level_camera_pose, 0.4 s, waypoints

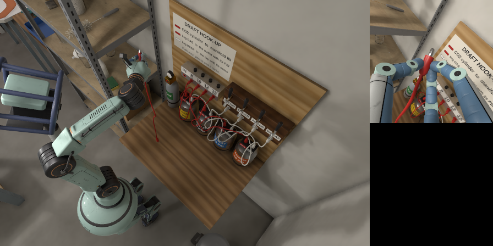R -181 727 729, 2 23 97, 100 0 -2, 6, tips 0 -22 145, 6 1 147, -4 2 146. Base. Camera 1444, 0 87 49, 100 0 0
R455682432502523597600500498006t500500500i500500500m500500500 B500500500

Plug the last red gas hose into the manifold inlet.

R456668419520525595598499479037t500528484i461480460m535480463
